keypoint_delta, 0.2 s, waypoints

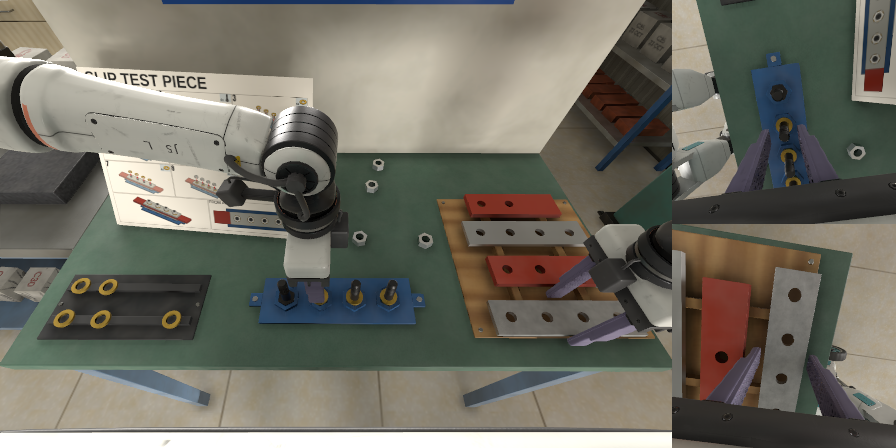R 382 473 172, 0 100 0, 0 0 -100, 68. L -30 426 210, 0 100 1, 1 -1 100, 40. Base. Head 0 53. Camera 1305, 0 80 61, 100 0 0

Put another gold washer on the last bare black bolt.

R500503499499499460499499540 L470480501500501498500499498 E501500
